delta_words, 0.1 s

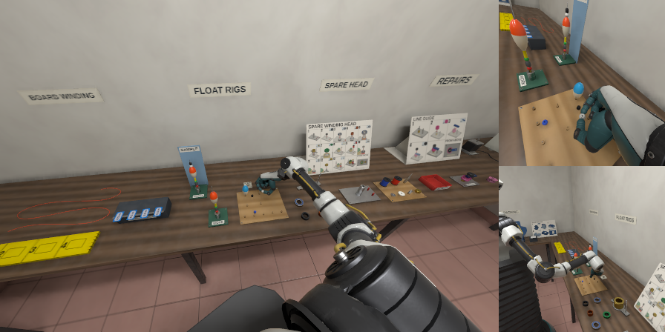R 69 638 526, -27 92 -30, -76 0 65, 3, tips 17 33 106, 18 58 107, 6 44 69, -10 41 61, -21 40 55. Base. Head -34 40. Camera 707, 1 66 75, 100 -1 0

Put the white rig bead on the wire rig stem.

R left 39 up 37 near 18 tipaway 0 close 2t500501499i500499499m500500499r500500500l500500500 B500500500
